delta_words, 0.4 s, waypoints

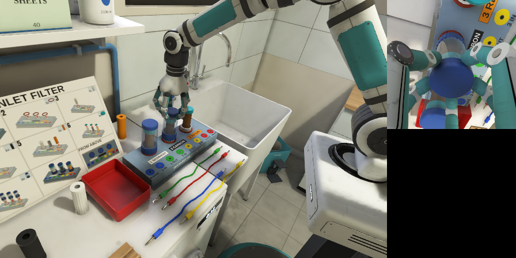R -21 431 716, 1 100 -1, 23 -1 -97, 50, tips 0 -33 145, 31 -10 145, 19 27 145, -19 27 146, -31 -11 145. Base. Camera 599, 8 57 82, 99 -14 0

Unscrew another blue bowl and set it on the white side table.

R up 1 away 1 ccw 34 open 2t500498499i501500499m501501499r499501499l499500499
